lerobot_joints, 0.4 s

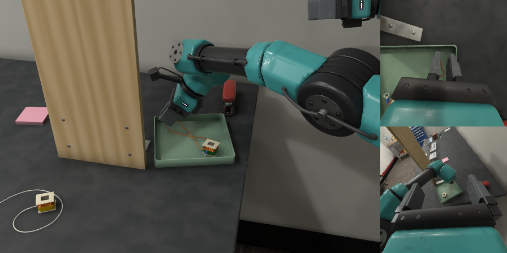R joints -14 0 143 22 -45 157, 490 -263 345, 98 3 -18, 0 -98 -18, 94. L joints -28 84 33 131 -52 60, 806 -221 42, 57 10 -82, 17 -99 0, 16. Camera 524 600 607, 22 -79 -57, -96 -26 0
{"right_j1.pos": -13.8, "right_j2.pos": 0.2, "right_j3.pos": 142.8, "right_j4.pos": 22.1, "right_j5.pos": -44.5, "right_j6.pos": 156.9, "right_grip.pos": 100, "left_j1.pos": -28.2, "left_j2.pos": 83.8, "left_j3.pos": 32.8, "left_j4.pos": 130.6, "left_j5.pos": -51.6, "left_j6.pos": 59.5, "left_grip.pos": 17}

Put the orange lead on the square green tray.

{"right_j1.pos": -13.8, "right_j2.pos": 0.3, "right_j3.pos": 142.8, "right_j4.pos": 22.1, "right_j5.pos": -44.5, "right_j6.pos": 156.9, "right_grip.pos": 100, "left_j1.pos": -29.7, "left_j2.pos": 75.9, "left_j3.pos": 42.2, "left_j4.pos": 130.1, "left_j5.pos": -51.7, "left_j6.pos": 61.8, "left_grip.pos": 44}
